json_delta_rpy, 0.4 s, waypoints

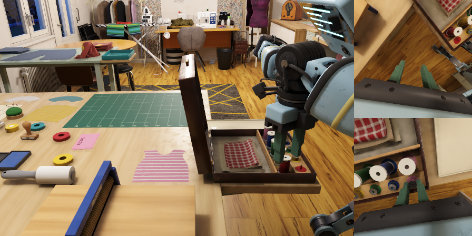R 349 -95 46, 1 -2 -100, 1 -100 2, 20. L 455 300 182, 0 -1 -100, -84 -54 0, 42. Base. Camera 652 885 523, 7 -91 -40, -100 -6 -3

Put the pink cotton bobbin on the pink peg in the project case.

{"right": {"position": {"x": -0.1, "y": 0.0, "z": -6.9}, "grip": 0.16}, "left": {"position": {"x": -0.3, "y": -0.2, "z": -0.2}}, "base": {"forward": -0.1, "left": -0.1, "turn_left": 0.0}}
